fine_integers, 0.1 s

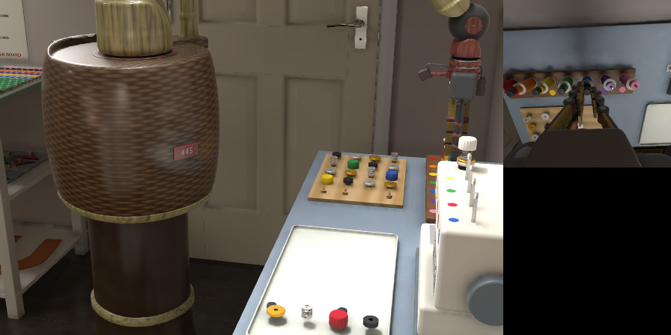R 529 503 128, 0 -1 -100, 56 -83 1, 13. Base. Camera 1300 -800 608, -70 63 -34, 67 74 -1
52854,50265,12773,29946,9245,-74,1333,0,0,0

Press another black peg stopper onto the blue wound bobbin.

52830,50227,12359,29948,9246,-54,20,5,22,2
